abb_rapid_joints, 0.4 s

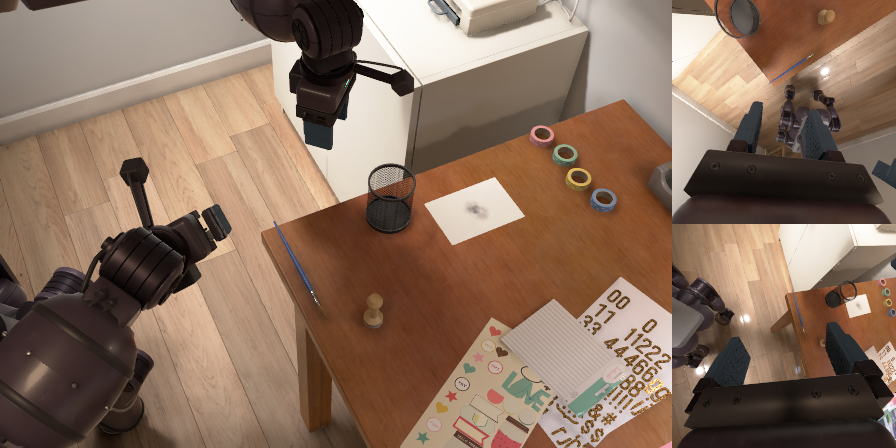R joints 69 35 -55 103 -85 62 -65, 525 83 315, -17 71 -69, 73 56 40, 94. L joints 63 63 -41 94 81 -103 41, 631 319 332, -1 0 -100, 0 -100 0, 50. Torso joints 246. Camera 893 -409 1135, -19 57 -80, 94 33 1
T_ROB_R: MoveAbsJ [68.8,34.8,-54.7,103.3,-85.1,61.8,-64.6], vmax, fine, tool0;
T_ROB_R: g_MoveTo 94.0;
T_ROB_L: MoveAbsJ [63.0,62.9,-41.3,94.4,81.5,-102.8,40.5], vmax, fine, tool0;
T_ROB_L: g_MoveTo 50.0;
Set_torso [246.3];

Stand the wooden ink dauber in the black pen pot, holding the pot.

T_ROB_R: MoveAbsJ [63.7,32.2,-51.8,101.6,-87.6,51.1,-56.6], vmax, fine, tool0;
T_ROB_L: MoveAbsJ [69.0,53.8,-44.5,82.7,77.3,-102.3,38.1], vmax, fine, tool0;
